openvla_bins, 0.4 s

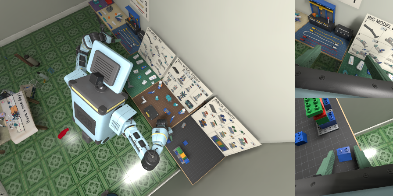R 179 370 1138, 31 83 47, -91 40 -12, 48. L -288 -541 1175, 55 -39 74, 77 59 -25, 110. Base. Camera 1223, -4 -35 -94

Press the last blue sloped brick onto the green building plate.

128 128 128 128 128 128 20 128 128 128 128 128 128 255 128 128 128
